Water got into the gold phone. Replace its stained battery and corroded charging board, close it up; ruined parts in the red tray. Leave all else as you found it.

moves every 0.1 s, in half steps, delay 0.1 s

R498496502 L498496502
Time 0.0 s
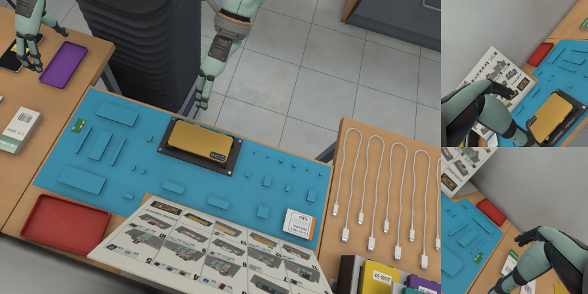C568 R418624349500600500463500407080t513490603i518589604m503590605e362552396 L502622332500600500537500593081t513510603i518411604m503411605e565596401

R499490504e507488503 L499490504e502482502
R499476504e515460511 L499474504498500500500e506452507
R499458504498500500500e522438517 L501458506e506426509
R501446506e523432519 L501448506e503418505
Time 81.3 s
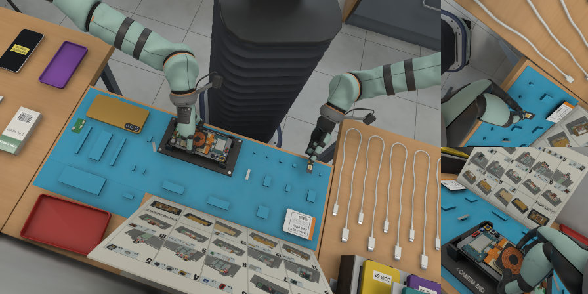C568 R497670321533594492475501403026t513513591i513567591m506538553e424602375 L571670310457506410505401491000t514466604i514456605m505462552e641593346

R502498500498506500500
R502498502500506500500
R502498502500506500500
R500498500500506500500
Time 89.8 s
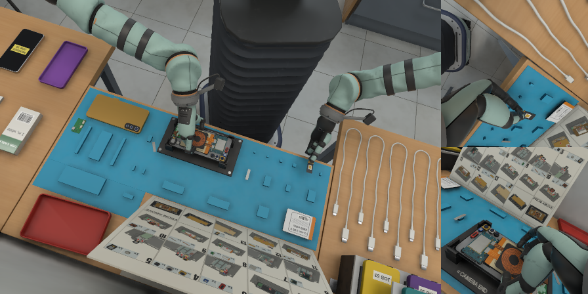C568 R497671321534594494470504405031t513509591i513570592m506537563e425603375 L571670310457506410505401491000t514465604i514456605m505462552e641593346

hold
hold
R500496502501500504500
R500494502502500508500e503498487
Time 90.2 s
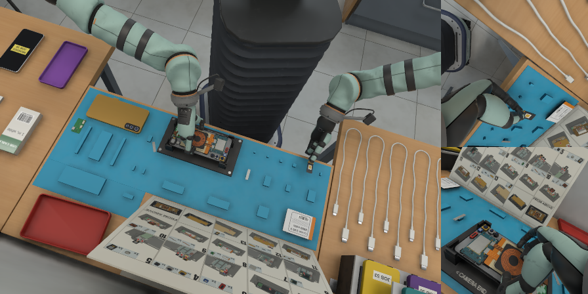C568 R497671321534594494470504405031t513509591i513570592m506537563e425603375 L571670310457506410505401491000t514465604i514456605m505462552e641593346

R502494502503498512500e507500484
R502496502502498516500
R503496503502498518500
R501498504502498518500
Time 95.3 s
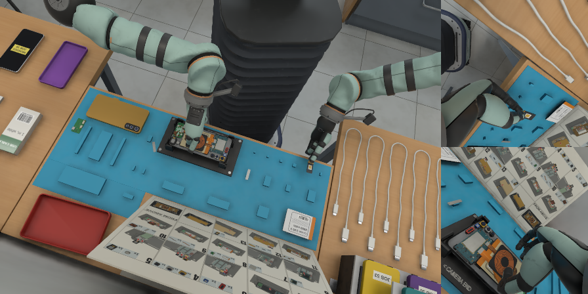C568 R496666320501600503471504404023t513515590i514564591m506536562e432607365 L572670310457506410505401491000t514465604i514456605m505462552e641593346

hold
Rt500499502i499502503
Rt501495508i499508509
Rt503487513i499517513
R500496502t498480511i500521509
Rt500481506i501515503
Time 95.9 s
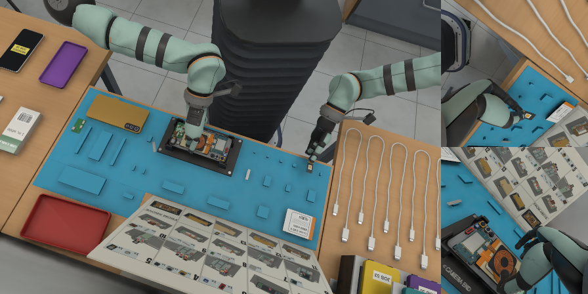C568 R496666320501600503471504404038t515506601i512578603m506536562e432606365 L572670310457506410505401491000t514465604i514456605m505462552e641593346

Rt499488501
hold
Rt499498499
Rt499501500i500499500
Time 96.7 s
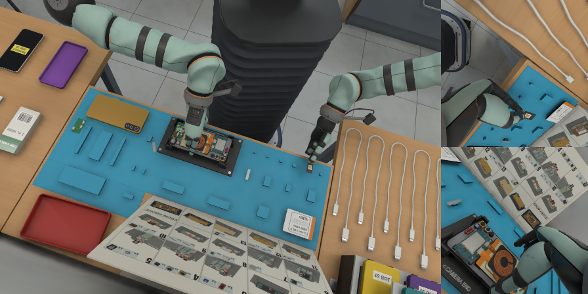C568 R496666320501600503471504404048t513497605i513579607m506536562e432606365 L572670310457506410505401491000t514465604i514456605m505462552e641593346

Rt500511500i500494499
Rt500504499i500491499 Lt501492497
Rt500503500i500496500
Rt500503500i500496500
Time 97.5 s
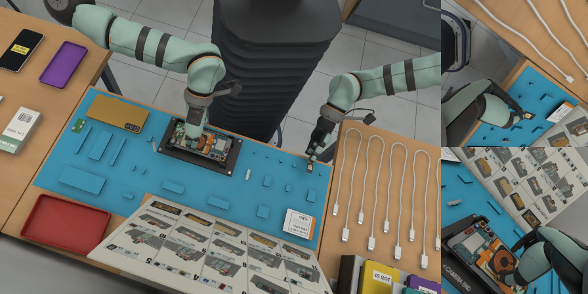C568 R496666320501600503471504404025t513512605i513564606m506536562e432606365 L572670310457506410505401491000t514465604i514456605m505462552e641593346

hold
R500498502
hold
R500498502
hold
R500498502
hold
R500498502
hold
R500498502
hold
R500498502
hold
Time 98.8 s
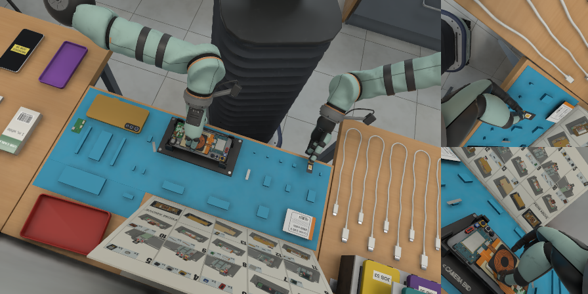C568 R495667320501600503471504404025t513513605i513565606m506536562e432607365 L572670310457506410505401491000t514465604i514456605m505462552e641593346

R500498502
hold
R502498502
hold
R500498502
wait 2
Rt500501500i500499500
Rt500504500i500496500
Rt500501500i500499500
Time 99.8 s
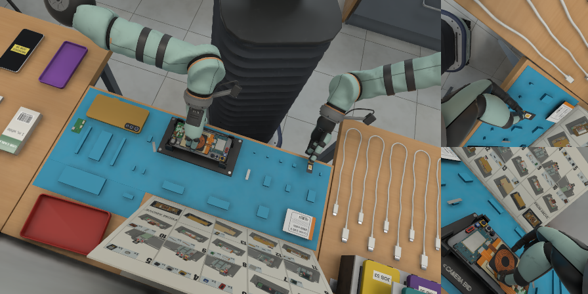C568 R495667320501600503471504404024t513513605i513565606m506536562e432607365 L572670310457506410505401491000t514465604i514456605m505462552e641593346

R500498502t500501500i500499500
R500500502498500500500
R500500502
R500500502
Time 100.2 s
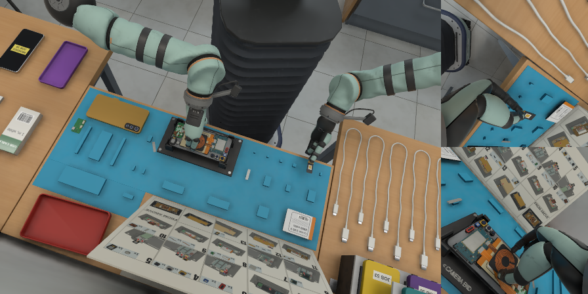C568 R495667320501600503471503404022t513515605i513563606m506536562e432607366 L572670310457506410505401491000t514465604i514456605m505462552e641593346

R500502502
hold
hold
R500500502t500501500i500498500
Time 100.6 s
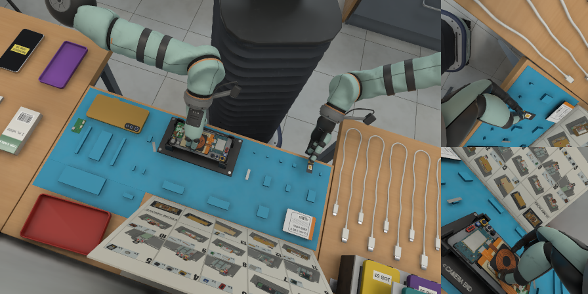C568 R495668320501600503471503404022t513515605i513563606m506536562e433607366 L572670310457506410505401491000t514465604i514456605m505462552e641593346

Rt500505500i500495500
Rt500501500i500499500
Rt500504499i500495499
Rt500508498i501491498m500500498
Rt500511498i501488498m500500497
R501500504i501489498
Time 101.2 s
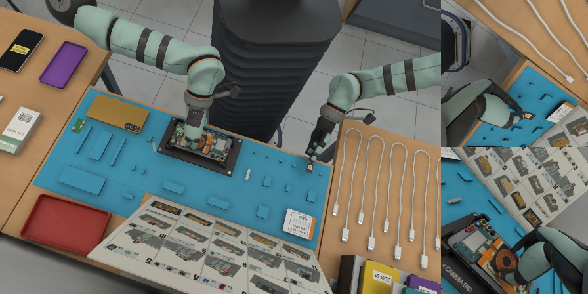C568 R495668320501600502471503404020t513517604i513562605m506536561e433607366 L572670310457506410505401491000t514465604i514456605m505462552e641593346

Rm500500497
R501500504502500500500m500500497
hold
Rm500500497
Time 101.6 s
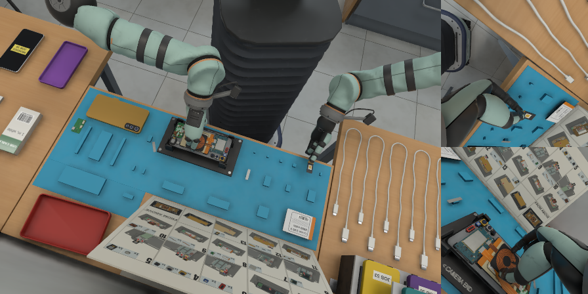C568 R495668320501600503471503404019t513517604i513562605m506536556e433607366 L572670310457506410505401491000t514465604i514456605m505462552e641593346

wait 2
R501498504m500501498
hold
R500496502
hold
R500494502
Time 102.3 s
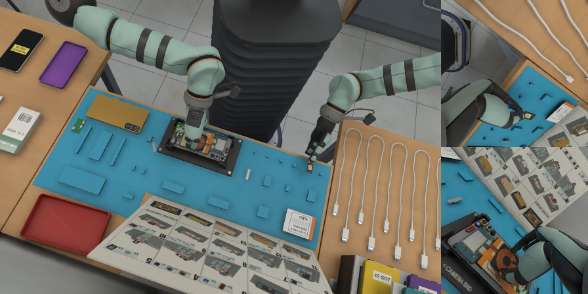C568 R495668320501600503471503404020t513517604i513562606m506537553e433607366 L571670310457506410505401491000t514465604i514456605m505462552e641593346

hold
R500492502
R500492502
R500492502
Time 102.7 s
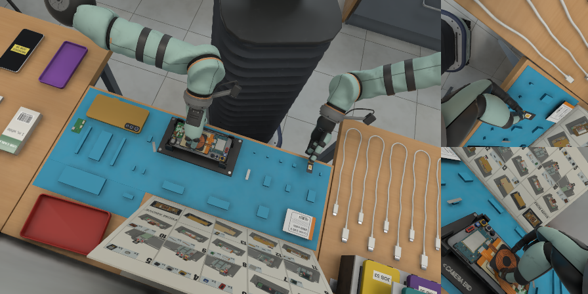C568 R495667320501600503471503404020t513517604i513562606m506537553e432607366 L572670310457506410505401491000t514465604i514456605m505462552e641593346

R500490502
hold
hold
hold
R513496495
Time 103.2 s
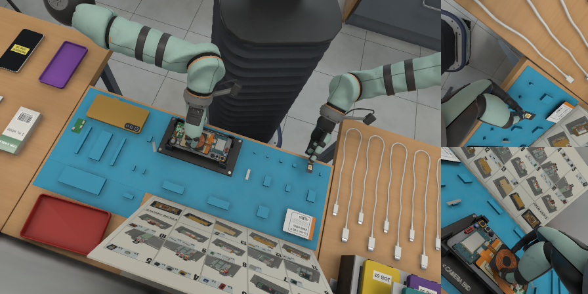C568 R495666320501600503471503404020t513517604i513562606m506537553e432607365 L572670310457506410505401491000t514465604i514456605m505462552e641593346

R528494489
R546490484
R558488477e549524462
R571488470e562526455
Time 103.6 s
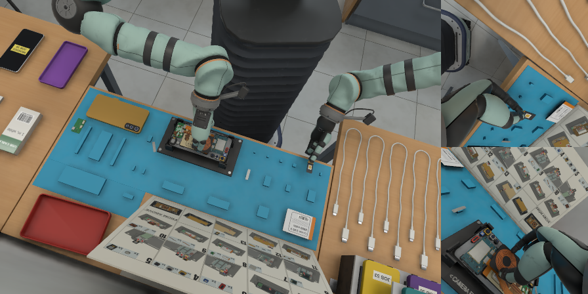C568 R503665317501600503471504404020t513517604i513562606m506537553e440611360 L571670310457506410505401491000t514465604i514456605m505462552e641593346

R580490465e574528455
R582490465500502500500e580524455
R584490463e583518457
R581494461e581510461
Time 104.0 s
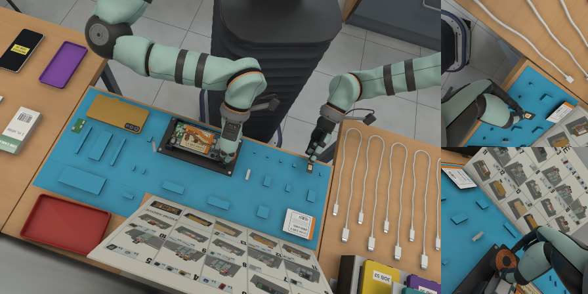C568 R520663309500600504470504405020t513517604i513562606m506537553e457617350 L572670310457506410505401491000t514465604i514456605m505462552e641593346

R579498460498500498500e580504465
R571502461e575500471
R562508467e567496477
R546520475e552498484
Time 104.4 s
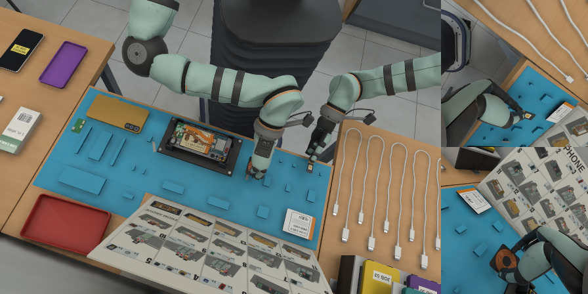C568 R537664300500600504470504405020t513517604i513562606m506537553e474617343 L572670310457506410505401491000t514465604i514456605m505462552e641593347

R528530486e533502493
R515532493e520504498
R505524497e513502501
R500512500
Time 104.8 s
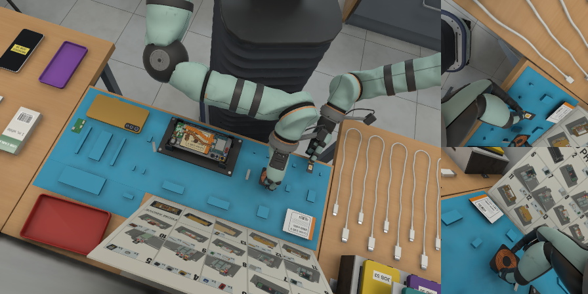C568 R544671296501600504470504405020t513517604i513562606m506537553e480617343 L572670310457506410505401491000t514465604i514456605m505462552e641593346

R498502502
R498500502500502500500
hold
hold
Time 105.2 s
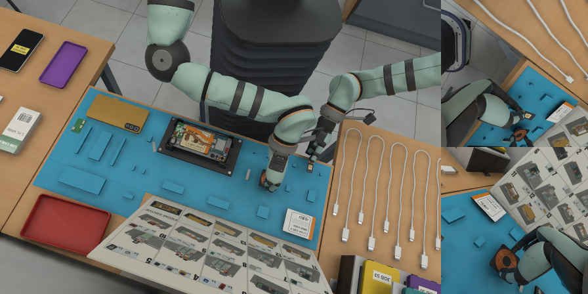C568 R544672296501600503470503405020t513517604i513562606m506537553e480618343 L572670310457506410505401491000t514465604i514456605m505462552e641593347

hold
hold
R497496503
hold
hold
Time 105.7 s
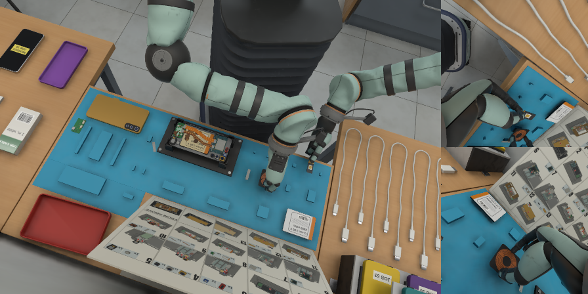C568 R543672296501600503469503405020t513517604i513562606m506537553e480618343 L572670310457506410505401491000t514465604i514456605m505462552e641593347

hold
R498500502497500497500
R498502502494500493500
R497504503492500494500
R497504505492500494500
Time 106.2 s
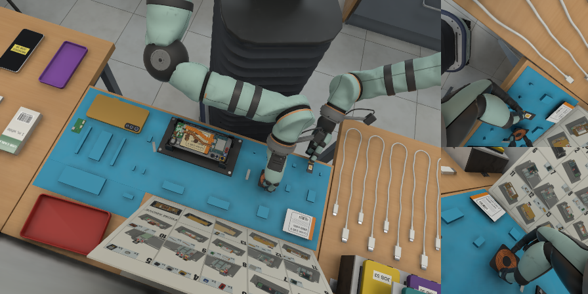C568 R543673296503600501469502405020t513517604i513562606m506537553e479618344 L572670310457506410505401491000t514465604i514456605m505462552e641593347

R499504504494500493500
R498506502495500495500
R498506500
R498504502
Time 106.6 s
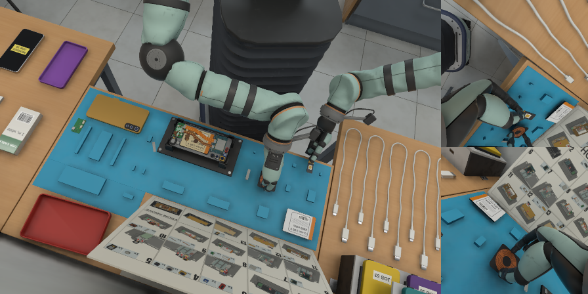C568 R543675296508600496470499405020t513517604i513562606m506537553e477619345 L572670310457506410505401491000t514465604i514456605m505462552e641593347

R500502502
hold
hold
Rt501509498
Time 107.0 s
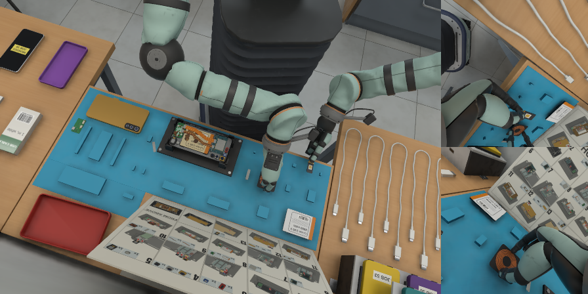C568 R543676296508600496469499405020t513517604i512562605m506537553e477619345 L572670310457506410505401491000t514465604i514456605m505462552e641593347

Rt500506499i501492499m500500502
Rt500501500i500499500m500500505
Rt500497500i500503500m500501506
Rt500496500i500504500m500500505
Rm500500504
Rt500496500i500503500m500499503
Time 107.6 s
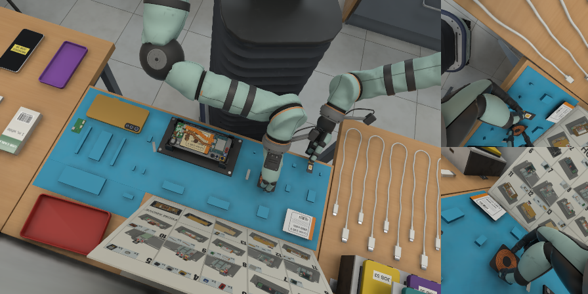C568 R543676296508600496469499405022t513516604i512564605m506538560e477619345 L572670310457506410505401491000t514465604i514456605m505462552e641593347

Rt500496500i500502500
hold
Ri501500500
R498496502i500499500
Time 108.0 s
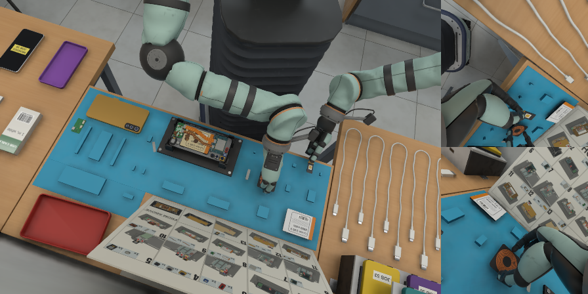C568 R543676296508600496470499405026t513512604i512566605m506537562e477619345 L572670310457506410505401491000t514465604i514456605m505462552e641593347

R498494502
R498490500t500501500
R500480500
R500474502t500502500
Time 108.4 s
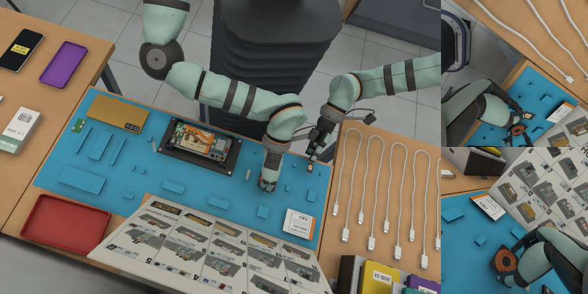C568 R543674296508600496469499405026t513512604i512565605m506537562e476619345 L572670310457506410505401491000t514465604i514456605m505462552e641593347

R498482502
R498492502
hold
hold
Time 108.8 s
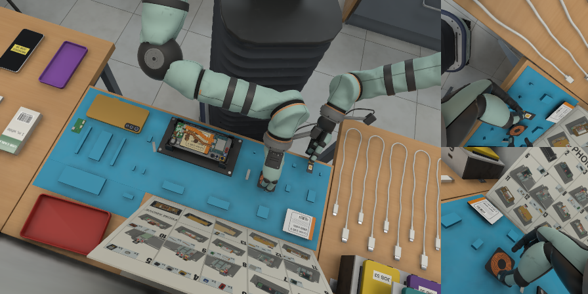C568 R543672296508600496469499405025t513513604i512565605m506537562e476619345 L572670310457506410505401491000t514465604i514456605m505462552e641593347

hold
Rt500498501i500503501
Rt500490501i500511501
Rt500482500i500519499
Rt500480498i500519497
Rt500485498
